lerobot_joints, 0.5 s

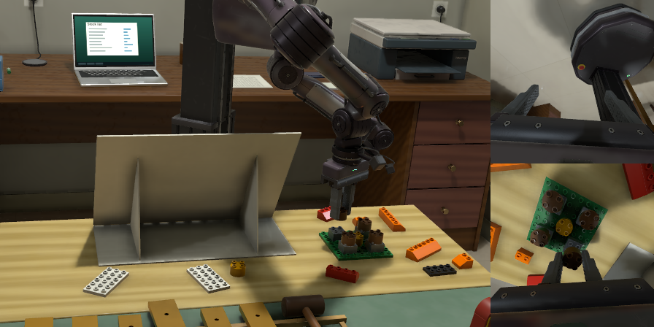R joints 71 50 -115 114 -57 -27 -7, 317 -195 814, 0 0 -100, -40 -91 0, 30. L joints -12 -3 29 73 9 -91 -28, 185 349 643, -46 -19 -87, 21 -97 10, 110. Torso joints 811. Base. Camera 642 -1711 1472, -33 88 -34, 93 37 6
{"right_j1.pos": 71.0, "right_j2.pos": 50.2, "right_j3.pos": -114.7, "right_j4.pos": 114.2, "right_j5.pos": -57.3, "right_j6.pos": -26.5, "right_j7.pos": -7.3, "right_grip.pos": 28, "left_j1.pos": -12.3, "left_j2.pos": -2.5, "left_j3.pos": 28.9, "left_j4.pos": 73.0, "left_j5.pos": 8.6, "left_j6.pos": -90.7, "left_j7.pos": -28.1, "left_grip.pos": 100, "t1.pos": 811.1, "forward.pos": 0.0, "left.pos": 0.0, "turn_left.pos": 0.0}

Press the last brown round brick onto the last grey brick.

{"right_j1.pos": 67.9, "right_j2.pos": 48.3, "right_j3.pos": -115.6, "right_j4.pos": 110.1, "right_j5.pos": -53.4, "right_j6.pos": -27.7, "right_j7.pos": -9.7, "right_grip.pos": 0, "left_j1.pos": -12.3, "left_j2.pos": -2.5, "left_j3.pos": 28.9, "left_j4.pos": 73.0, "left_j5.pos": 8.6, "left_j6.pos": -90.7, "left_j7.pos": -28.1, "left_grip.pos": 100, "t1.pos": 811.1, "forward.pos": -0.1, "left.pos": 0.1, "turn_left.pos": 0.0}
